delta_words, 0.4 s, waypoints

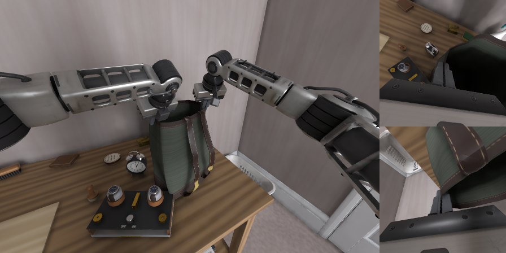R 59 191 549, -14 85 52, -96 2 -29, 2. L -133 203 445, -37 78 51, 78 -3 62, 2. Base. Head -12 27. Camera 1333, 0 45 89, 100 0 0

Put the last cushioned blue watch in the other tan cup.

R right 4 down 9 away 6 ccw 1 tipleft 1 open 40 L away 2 tipaway 0 close 2 B500500500 E499500
